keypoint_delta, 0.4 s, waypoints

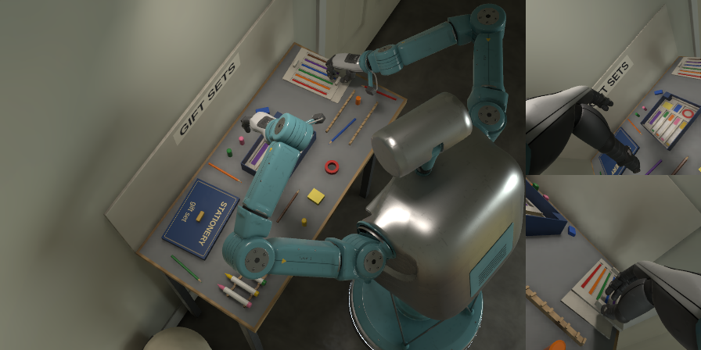R 113 1762 1108, -18 98 10, -85 -21 48, 18, tips 15 30 124, 24 63 126, 6 63 126. L -86 1474 752, 0 100 0, 72 0 -69, 96, tips 15 12 123, 21 -106 124, 4 -106 125. Base. Camera 1799, -6 91 41, 100 7 0

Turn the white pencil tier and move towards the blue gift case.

R501515500502501498495498502t500500500i500500500m500500500 L500500500
